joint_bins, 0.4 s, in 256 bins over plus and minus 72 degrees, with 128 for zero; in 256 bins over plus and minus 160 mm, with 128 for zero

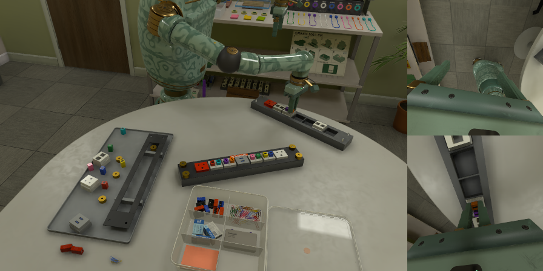R joints 84 14 -79 56 -141 104 29, 622 -123 61, 0 0 -100, -36 -93 0, 14. L joints 105 65 -83 119 138 -121 97, 434 293 234, 0 0 -100, 0 -100 0, 110. Torso joints 256. Base. Camera 728 -1297 763, -32 73 -61, 91 40 1

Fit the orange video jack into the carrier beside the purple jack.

128 128 128 128 128 128 128 16 128 128 128 128 128 128 128 255 128 128 128 128
